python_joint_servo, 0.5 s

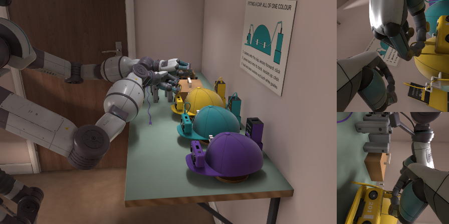R joints 87 8 -65 93 3 -53 -9, 851 248 134, 87 -9 -48, 22 95 22, 0, tips 24 49 133, 28 65 135, 9 55 81. L joints 65 54 -32 97 48 -7 -30, 919 353 184, 93 7 -37, -30 73 -62, 0, tips 23 -50 133, 29 -66 135, 9 -55 85. Torso joints 402. Base. Camera 669 -1065 573, 9 92 -39, 100 -9 0
right.servo_j([1.510, 0.137, -1.135, 1.631, 0.050, -0.917, -0.162])
right.gripper.move(0.000)
right.move_thumb(0.024, 0.049, 0.133)
right.move_index(0.028, 0.065, 0.135)
right.move_middle(0.009, 0.055, 0.081)
left.servo_j([1.137, 0.948, -0.559, 1.692, 0.844, -0.122, -0.529])
left.gripper.move(0.000)
left.move_thumb(0.023, -0.050, 0.133)
left.move_index(0.029, -0.066, 0.135)
left.move_middle(0.009, -0.055, 0.085)
torso.move(0.402)
base.move(0.000, 0.000, 0.000)

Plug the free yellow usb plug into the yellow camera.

right.servo_j([1.475, -0.019, -1.133, 1.537, -0.266, -1.251, 0.032])
right.move_thumb(0.026, 0.056, 0.130)
right.move_index(0.030, 0.057, 0.131)
right.move_middle(0.009, 0.056, 0.078)
left.servo_j([1.138, 0.947, -0.564, 1.688, 0.845, -0.118, -0.530])
left.move_thumb(0.024, -0.052, 0.132)
left.move_index(0.029, -0.065, 0.135)
torso.move(0.404)
